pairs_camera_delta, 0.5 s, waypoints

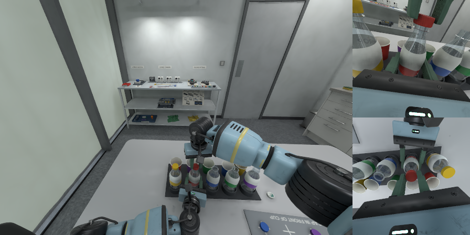R 91 220 541, -1 87 49, -99 5 -10, 29. L 90 302 591, 22 -32 92, 97 12 -19, 52. Base. Camera 646, 0 -87 -49

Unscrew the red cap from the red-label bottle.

R: position x=+0 y=+1 z=-1 rotation rx=-0.4 ry=-22.6 rz=-13.3 grip=+14 | L: position x=+0 y=+0 z=+2 rotation rx=+0.3 ry=-0.2 rz=+0.4 grip=-5 | base forward=+0 left=+0 turn_left=+0.0
